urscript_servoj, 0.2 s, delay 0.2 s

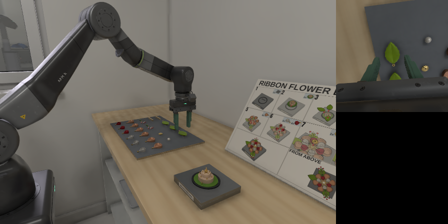R joints -15 54 58 0 68 107, 692 102 52, 0 0 -100, -100 2 0, 52. Torso joints 384. Base. Camera 247 -601 346, 45 85 -27, 88 -47 -1
servoj([-0.2632, 0.9450, 1.0063, -0.0028, 1.1877, 1.8590])
rq_move(134)
set_torso([0.384])
set_base([0.000, 0.000, 0.0000])

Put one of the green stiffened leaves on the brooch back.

servoj([-0.2626, 0.9658, 1.0245, -0.0030, 1.1489, 1.8583])
set_base([0.000, 0.000, -0.0001])
